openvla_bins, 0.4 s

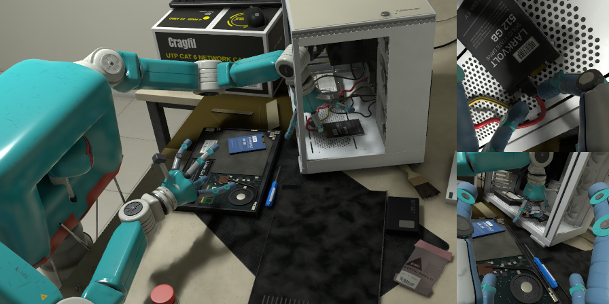R -44 29 1304, 68 -54 49, 71 66 -25, 126, tips 0 -73 123, 72 0 123, 0 72 123, -72 0 123. L 245 -70 1533, 40 72 57, 7 59 -80, 17, tips 0 15 111, 94 0 110, 0 -15 111, -90 0 114. Camera 936, -14 -79 -59

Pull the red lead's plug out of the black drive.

128 128 128 128 128 128 255 128 128 128 128 128 128 128 128 128 128 128 128 130 132 133 129 131 132 34 128 128 128 128 128 128 128 128 128 128 128 128
